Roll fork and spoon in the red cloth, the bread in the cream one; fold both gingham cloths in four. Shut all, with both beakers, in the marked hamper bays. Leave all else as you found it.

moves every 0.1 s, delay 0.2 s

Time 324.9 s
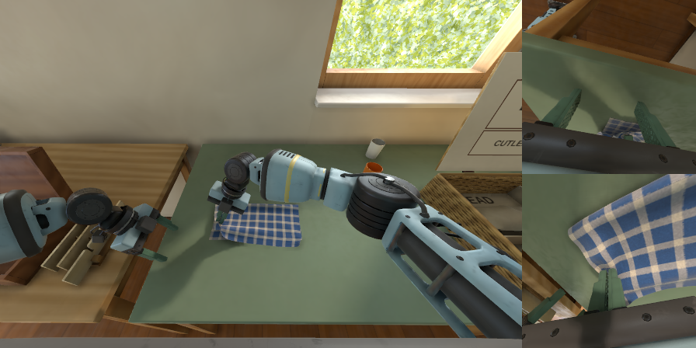C545 R466631327462590481591534478001e556571302 L436630309548588500500500600080e362555254 E500545

R499505500
R500504499
hold
hold
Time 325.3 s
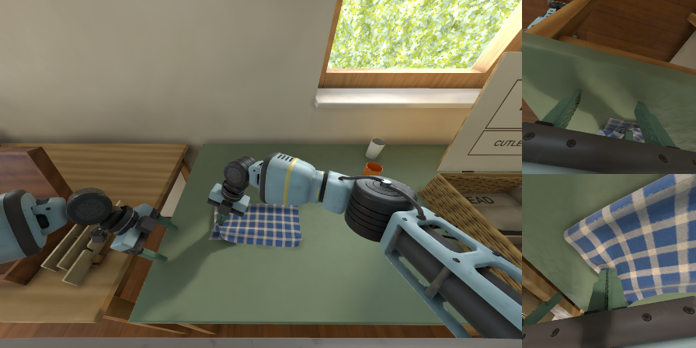C545 R466633327461590482591535478001e555572301 L436630309548588500500500600080e361555254 E500545

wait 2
R499500501501500499500
R499501502502500497500
R499501502503499495500
R499501502504499494500
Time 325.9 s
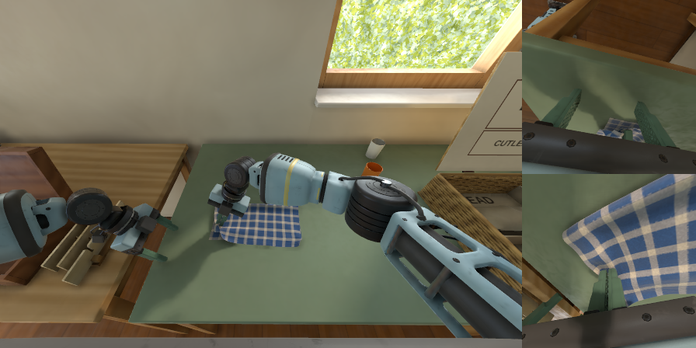C545 R466634327462591482591534478001e555573301 L436630309548588500500500600080e361555254 E500545

R499502502504499494500
R500502503504499494500
R499501502503499495500
R499501502503499496500
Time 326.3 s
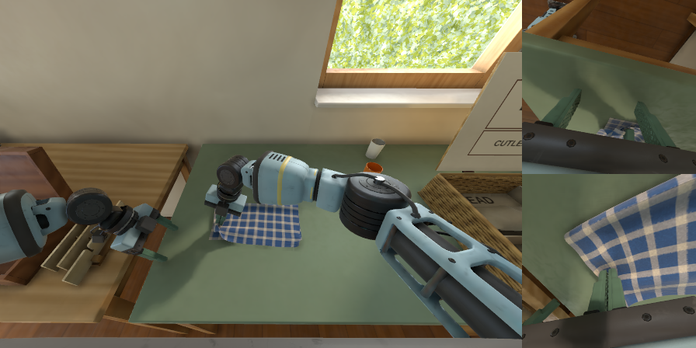C545 R466634328470594487594528481001e551570302 L436630309548588500500500600080e361555254 E500545

R500501501
hold
hold
hold
